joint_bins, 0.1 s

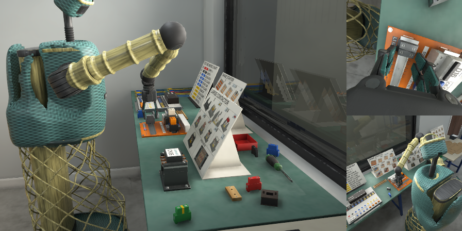R joints 113 12 67 131 97 62 16, 424 111 66, 0 0 -100, 99 10 0, 51. Torso joints 621. Base. Camera 498 -1692 565, 3 96 -27, 100 -4 -3

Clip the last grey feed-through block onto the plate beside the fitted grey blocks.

130 129 130 128 131 129 127 115 128 128 128 128
